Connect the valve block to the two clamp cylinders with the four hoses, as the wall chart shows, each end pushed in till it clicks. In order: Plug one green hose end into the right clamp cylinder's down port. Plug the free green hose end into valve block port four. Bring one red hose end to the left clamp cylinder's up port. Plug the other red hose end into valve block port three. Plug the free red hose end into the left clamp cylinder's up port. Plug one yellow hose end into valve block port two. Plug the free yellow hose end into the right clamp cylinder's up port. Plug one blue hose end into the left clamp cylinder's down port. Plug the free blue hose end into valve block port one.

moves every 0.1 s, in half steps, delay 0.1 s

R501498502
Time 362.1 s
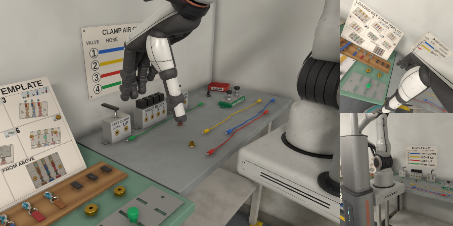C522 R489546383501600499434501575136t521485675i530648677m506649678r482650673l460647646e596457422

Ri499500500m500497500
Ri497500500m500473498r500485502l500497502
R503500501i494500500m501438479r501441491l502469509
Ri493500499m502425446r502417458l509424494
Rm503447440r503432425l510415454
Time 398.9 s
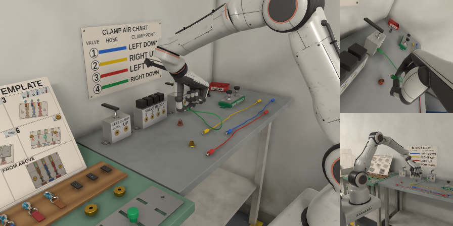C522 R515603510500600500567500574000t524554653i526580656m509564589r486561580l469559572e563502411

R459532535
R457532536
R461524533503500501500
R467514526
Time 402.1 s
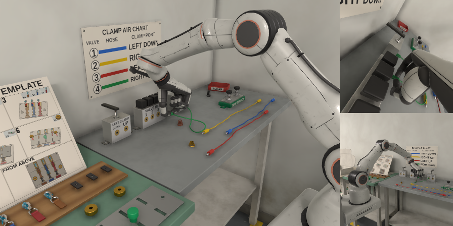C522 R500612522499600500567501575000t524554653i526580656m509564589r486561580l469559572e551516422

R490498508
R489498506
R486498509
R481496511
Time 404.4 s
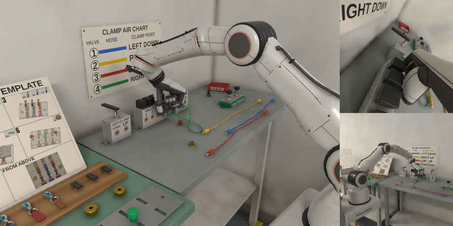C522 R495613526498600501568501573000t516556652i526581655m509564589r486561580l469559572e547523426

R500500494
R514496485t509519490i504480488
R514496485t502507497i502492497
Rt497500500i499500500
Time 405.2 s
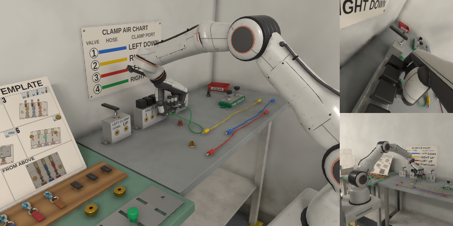C522 R496612524498600500567501574000t516553652i526583656m509564589r486561580l469559572e549519424

R502500499t503496501m500499505r500499502l500499502
Rt505496502m500499508r500500505l501497508
Rt506497502m500499508r500498505l500499506
R504498499500498500500t504498501m499500509r500497509l500499503
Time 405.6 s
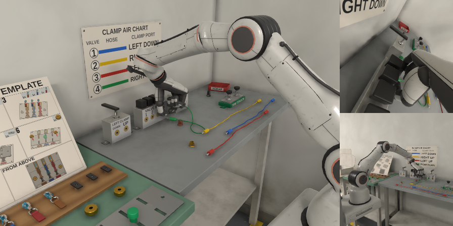C522 R497612524499600500567501574004t520548654i526586656m509563595r486561584l469557577e549519424

R512500492499494498500t503499501m499499508l501498504
R520500485499492498500m500500503r500501505l502498504
R517498488499494498500t501500500i499500501m500500503r500500503l501499504
hold
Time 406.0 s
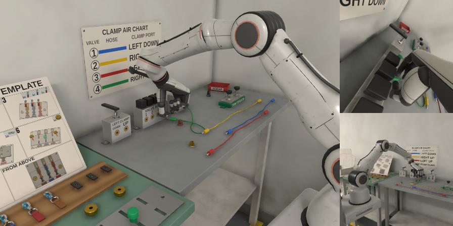C522 R499612522500600500564500577006t524547655i526586656m509562603r486558591l470555582e551517423

Rl500500502
Rr500499501
Rt501503500i501496499m500500501
Rt501505500i501494499
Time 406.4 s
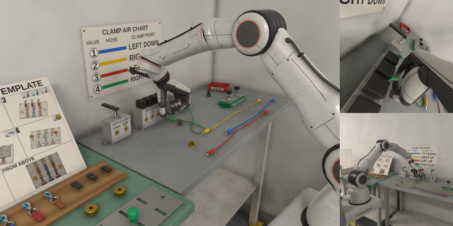C522 R499612522500600500563500577006t524547655i525587657m509562605r486557593l470555584e551516422

hold
Rt500503500i500495500
Rt499503500i500495500
Ri500495500
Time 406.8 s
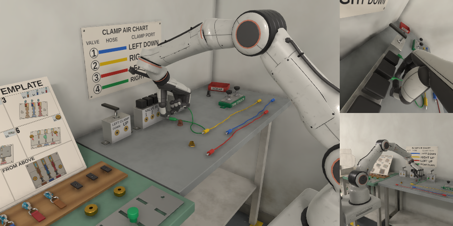C522 R499612522500600500563500577000t525552655i526581657m509562605r486557594l470555584e551516422

Rt500504500i501495500
Rt500504500i500495500
Rt500504500i500497500
Rt500500499
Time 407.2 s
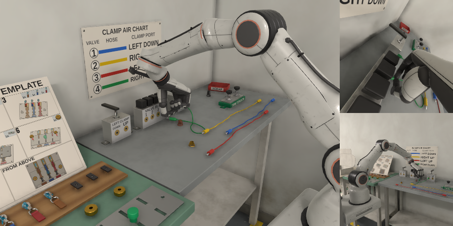C522 R499612522500600500563500577000t524557655i526575657m509562605r486557594l470555584e551516422

Rt501507496i501492495m500500498r500500498l500501499
Rt501504498i501495497m500499495r500500496l501501496
Rt501507497i501493496r500500496l502501496
Rt500502499i500498499m500500495r500500496l502501496
R495496504t500501500m499500495r500500496l501501497
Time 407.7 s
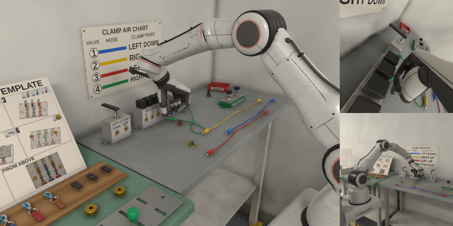C522 R499612522500600500563500577000t524557654i527574656m509561601r486557590l470556581e551516422

R489496506t501500500i501499500m499500496r500500496l500500497
R486496509i501499499m499501497r499501497l499501498
R488498508m500501499r499502499
R488498508t500501499m500501500
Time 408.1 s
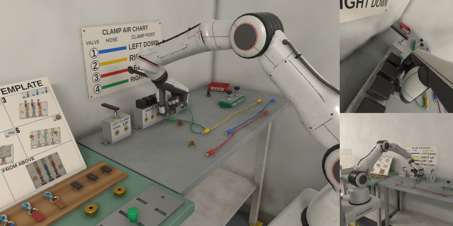C522 R497612523500600500563500577000t525556654i527574657m508561596r486557586l470557577e550518424

R490496508m501500501
R493498505l501499501
R498498501
hold
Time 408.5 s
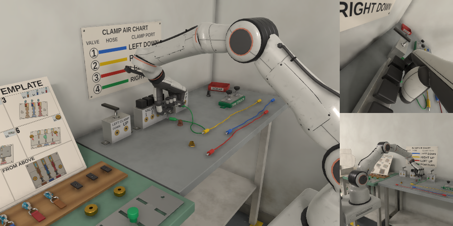C522 R495612525500600500563500577000t525556654i527574656m509562596r486558585l469558577e548521425

hold
R515494488
R531492479501498502500m500500501
R540488480501488502500t500498500i500503500m500500503r500500502l501500502
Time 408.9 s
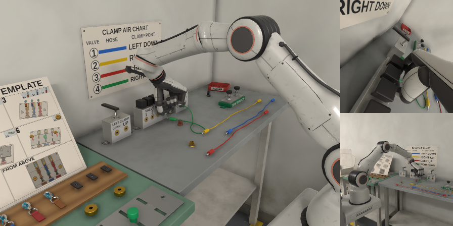C522 R497611524500600500563500577000t525556654i527574656m509562596r486559586l470557578e549520424

R540490488500480500500t500491501i499511501m500500506r500498504l500500502
R539494495499474498500t500487501i498515501m499500508r500499507l500500504
R535496498499472498500i498512500r500499506
R534494501500472500500m500500503r500500503
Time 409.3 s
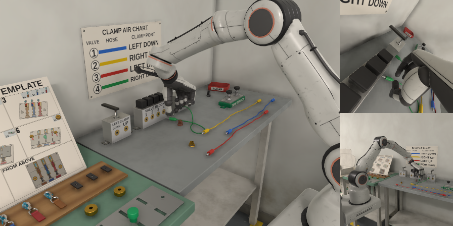C522 R505610521500600500550500587007t525546655i526587657m509562604r486557591l469557581e557510419

R532492502501472502500r500500501l500499502
R528494501500476500500i499500500
R521494499500484500500l501499501
R510496499500490500500l501500501
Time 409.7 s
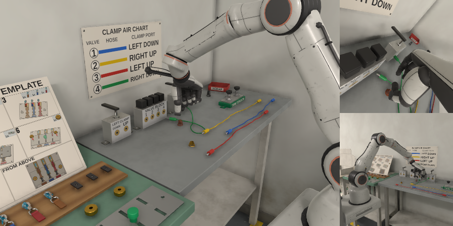C522 R511609522500600500532500595012t524543655i525591657m509562605r486557593l469556584e565504415

Rl501500501
R502500499
hold
R500500500
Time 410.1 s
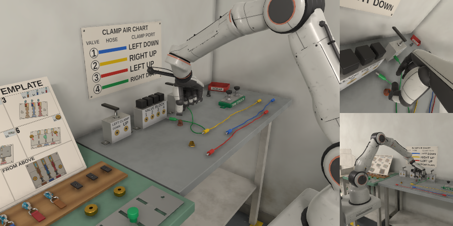C522 R512609522500600500529500596012t524543655i524591657m509562605r486557594l470556584e566503414

R489510504500504500500
R477524508501506502500
R471536508501506502500
R475538507500506500500
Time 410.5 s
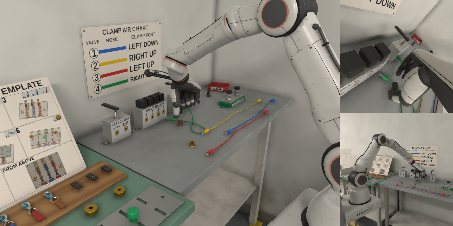C522 R508613523500600500532500595012t524543655i524591657m509562605r486557594l470556584e564505417

R482534504
R491528503
R498514501
hold
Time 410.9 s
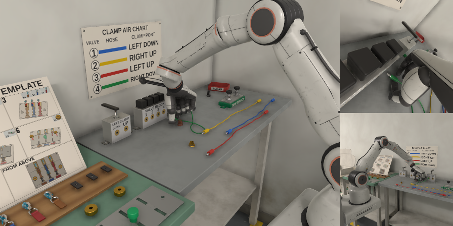C522 R505619524500600500534500594011t524543655i525590656m509562605r486557594l470556584e559510420

hold
Rt500503500i500498501
Rt500505500i500496501
hold
Rt500503500i500496501
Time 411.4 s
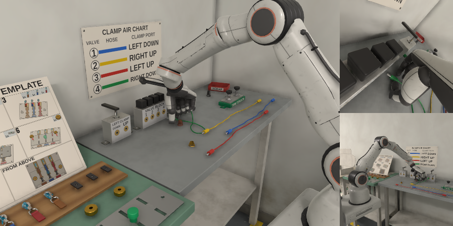C522 R505619525500600500534500594006t524547655i525587656m509562605r486557594l470556584e559510420

Rt500502500i500496501
Rt500502500i500496501
Rt500503500i500496501
Rt500504500i500496501
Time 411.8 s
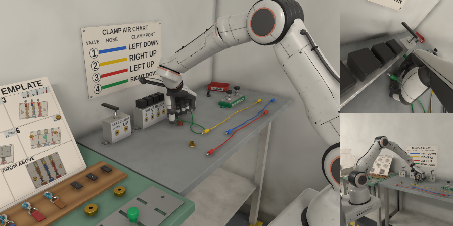C522 R505619525500600500534500594002t524549655i525583656m509562605r486557594l470556584e559510420

Rt500504500i500496501
Rt501504497i501495498m500500499l500500499
Rt502515491i503485491m500500496r500501496l500500497
Rt504525484i505476484m500500495r500500496l501500496
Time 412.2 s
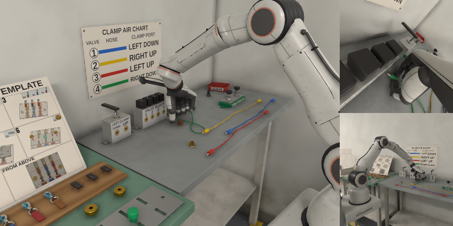C522 R505620525500600500534500594000t525552654i526580655m509562603r486557593l469556583e559510420

Rt504527484i506475484m500500495r500500496l501501496
Rt504527485i505475484m500500495r500500496l501501496
Rm500500496r500501496
Rm500500496r500501496l501501497
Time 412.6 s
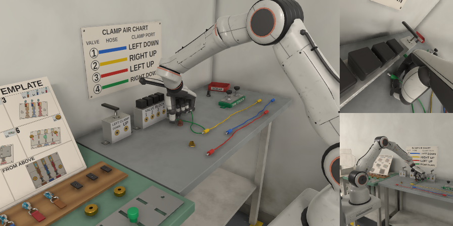C522 R505620524500600500534500594000t524553653i526580655m509562597r486557587l470557579e559510420

Rm500500496r500501496l500501497
R501500497m500500496r500501496l500501497
R501488497m500500496r500501496l500501497
R503474497500502500500
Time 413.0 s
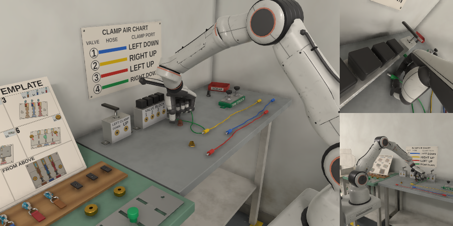C522 R505620524500600500534500594000t524553653i527580655m509562592r486558583l470558575e559510420

R505460496500506500500m500502498r499502498l500501498
R506456494500510500500
R507460489500516500500
R509470484500522500500
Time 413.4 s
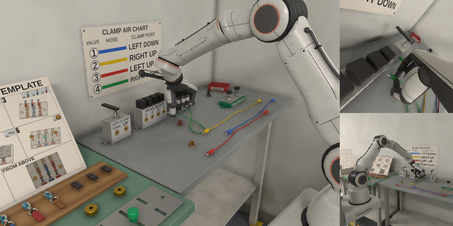C522 R505612523500600500540500592000t524554653i527580655m509564590r486560580l469559572e560508419

R508482480500526500500
R507488477499526498500
R508494474499524498500
R509494476500524500500
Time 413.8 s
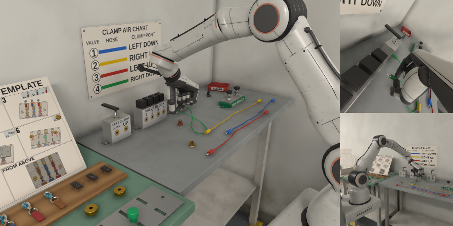C522 R507608518500600500558500582000t524554653i527580655m509564590r486560580l469559572e559508417

R508494480500520500500
R506496485499514498500
R504498492497508499500
hold
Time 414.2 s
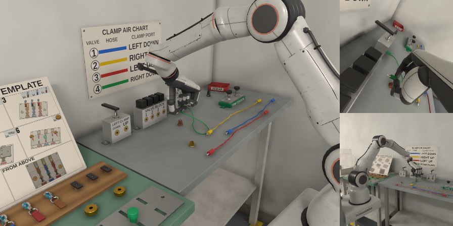C522 R508607515500600501567500575000t524554653i527579655m509564590r486560580l469559572e558508416

hold
hold
R501498497
hold
hold
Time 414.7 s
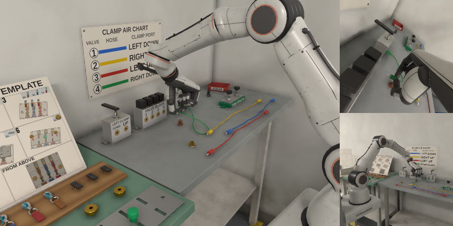C522 R508607515500600500567500574000t523554653i527579655m509564590r486560580l469559572e557508417

Rt507526485m500500499r500501499
hold
hold
hold
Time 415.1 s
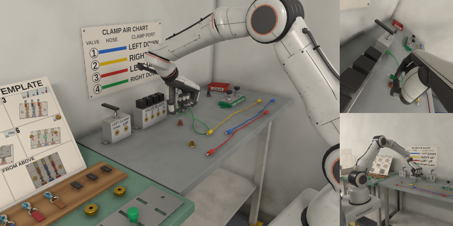C522 R508607515500600500567500574000t525553653i527579655m509564589r486561580l469559572e557508417

hold
hold
hold
hold
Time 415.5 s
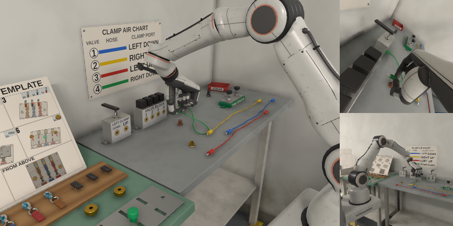C522 R508607515500600500567500574000t525553653i527580655m509564589r486561580l469559572e557508417

hold
hold
hold
hold
hold
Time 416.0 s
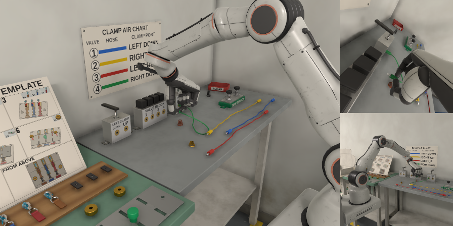C522 R508607515500600500567500574000t525553653i527580655m509564589r486561580l469559572e557508417

hold
hold
hold
hold
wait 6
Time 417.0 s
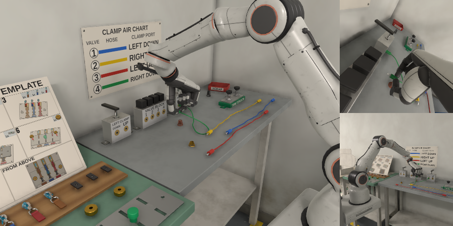C522 R508607515500600500567500574000t526553653i527580655m509564589r486561580l469559572e557508417

hold
hold
hold
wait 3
R494506506
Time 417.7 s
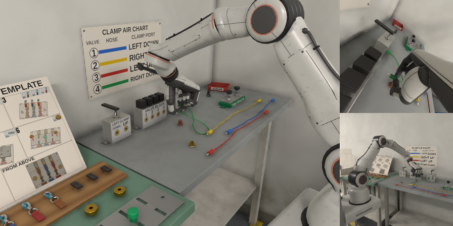C522 R508607515500600500567500574000t526553653i527580655m509564589r486561580l469559572e557508417

R486516513499498498500t504526486i505474483
R479520520497498497500
R476518521
R477510520500498500500
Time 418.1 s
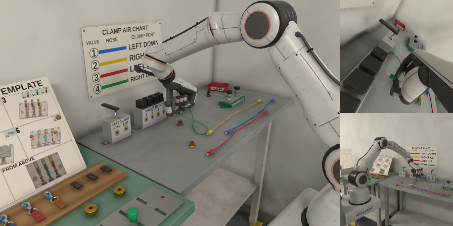C522 R505610518501600498566500575000t525553654i526579656m509564589r486561580l469559572e554512420

R484506514
R492500507
hold
hold
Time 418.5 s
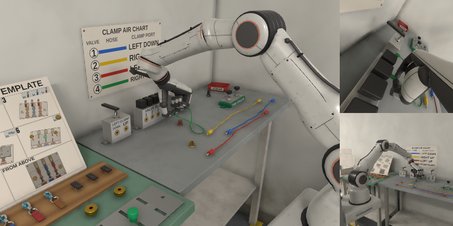C522 R501612521502600498566500575000t525553654i526579656m509564589r486561580l469559572e551517423

hold
R502496499500500500500
R501494502
R497496503
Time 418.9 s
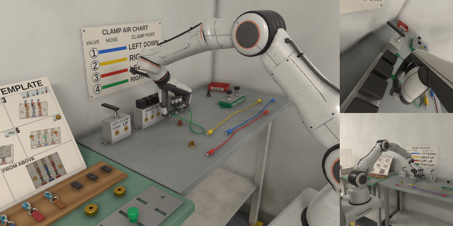C522 R501612521502600498566500575000t525553654i526579656m509564589r486561580l469559572e551517423

R493498505
R491498505
R492498507
R494498506
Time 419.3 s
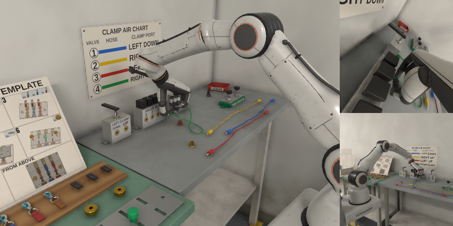C522 R499612522502600498566500575000t525553654i526579656m509564589r486561580l469559572e550519424

R492496507
R491498505
hold
R498498501
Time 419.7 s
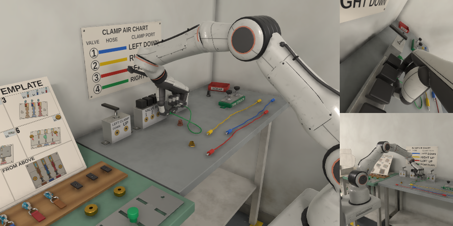C522 R498612523502600498566500575000t524553654i526580656m509564589r486561580l469559572e549520425

hold
hold
R491498505
R484496510
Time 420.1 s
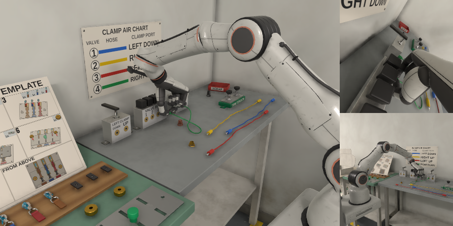C522 R498612524502600498566500575000t524553654i526579656m509564589r486561580l469559572e549520425

R479496512
R475494513t506526484
R477496512
hold
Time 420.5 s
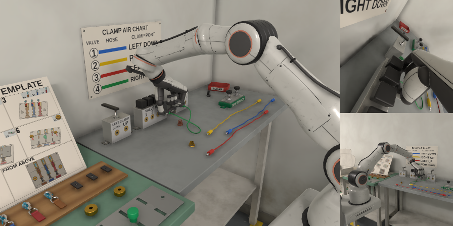C522 R496612525502600498566500575000t520554654i526580657m509564589r486561580l469559572e547523426

hold
R498496501t507520489i505479487
R507496495t502507497i501492496
R509498495t499500500i500501500
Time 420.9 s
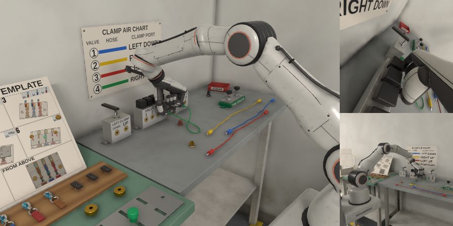C522 R496612525501600499566500575000t520554654i526580657m509564589r486561580l469559572e548522426

R504498494t499499500
Rt499498500i500502500
R503498497t500497500i500502500
Rt500495500i499505500m500499503r500499502l500499502
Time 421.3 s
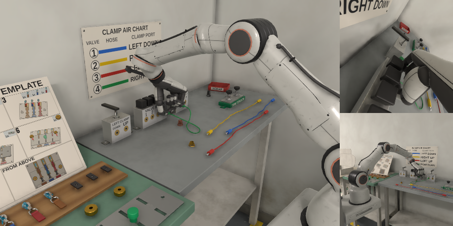C522 R496612525502600498566500575000t520552654i526582657m509564589r486561580l469559572e548521425

Rt502496500m500499508r500496505
Rt504497500m500497510r500497509l501497507
R505488496i500500499m500499510r500499506l501499504
R508470493t502500501m499500508r500500504l501498507
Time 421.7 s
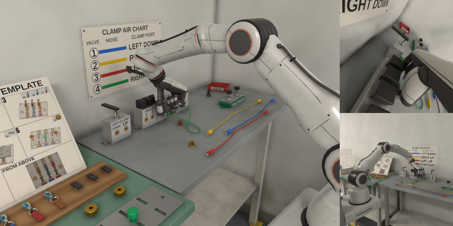C522 R497612524502600498566500575006t522547654i525587657m509562596r486557585l469557576e548521425

R519458481500496500500t501496501i500503500r500500503l501499506
R536458464500490500500m500501503r500500503
R549458447500486500500r500500503
R556456436500482500500m500500501r500500503
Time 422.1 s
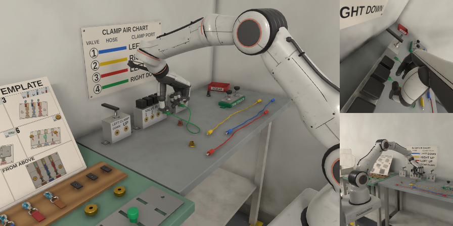C522 R501605520502600498563500578010t524544655i525590657m509562604r486557591l470556583e553513420

R559460431499476498500l500500501
R560468428499468498500
R556476430498462501500
R547484435498456501500
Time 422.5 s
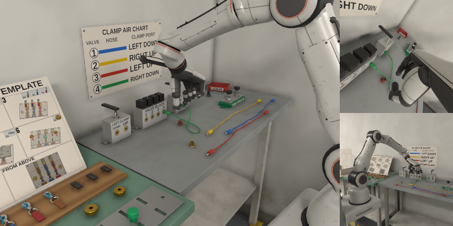C522 R513596506502600500547499588012t524543655i525590657m509562605r486557593l469556585e569497404

R539494442497454499500
R534498446499452498500
R532498447500452500500
R531498449498452501500
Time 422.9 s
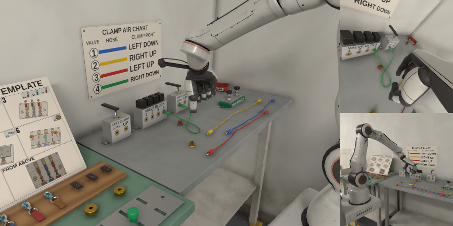C522 R522595493502600500513500599012t524543655i525590657m509562605r486557593l469556585e585489389

R531498449498452501500
R531498449496452501500
R529498454496456501500
R526500459499460503500
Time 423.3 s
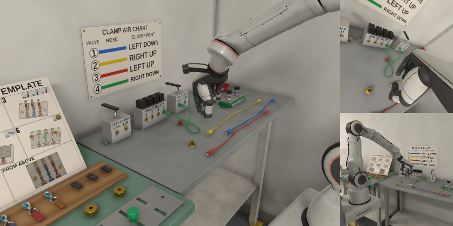C522 R528594482502600501477500597012t524543655i525590657m509562605r486557593l469556585e597487375

R523502462499464503500
R520504466496468501500
R519508468496470501500
R517516469496468501500
